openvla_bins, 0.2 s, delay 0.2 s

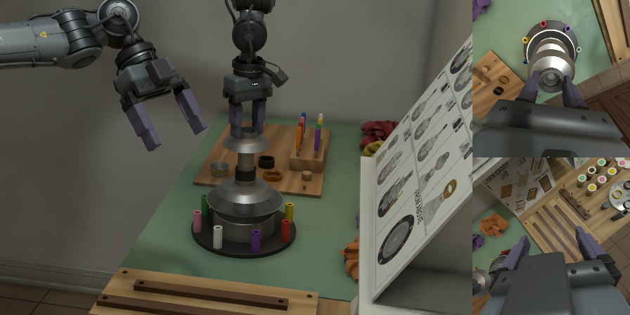R -98 -40 1016, 47 88 -8, -65 28 -70, 94. L 23 -61 1342, -2 92 39, -83 20 -52, 46. Camera 1561, 2 -92 -39

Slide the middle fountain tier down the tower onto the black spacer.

128 128 128 128 128 128 255 128 144 135 128 128 128 97
